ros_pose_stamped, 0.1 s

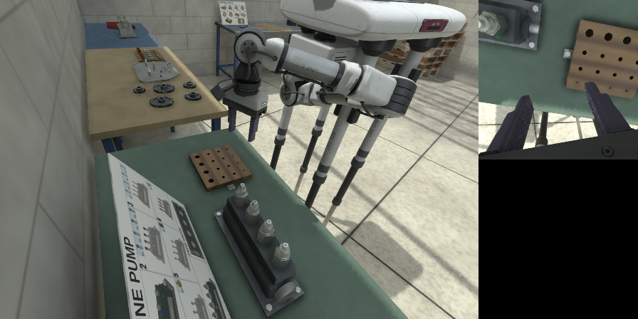R 565 163 251, 0 0 -100, 40 -92 0, 60. Base. Camera 843 625 596, -40 -66 -64, -88 46 8
pose: {position: {x: 0.5646, y: 0.1632, z: 0.2511}, orientation: {x: -0.979, y: -0.205, z: 0.000, w: 0.000}}
gripper: {position: 0.0598}
base: {forward: 0.0000, left: 0.0000, turn_left: 0.000}

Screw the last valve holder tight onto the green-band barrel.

finished: true
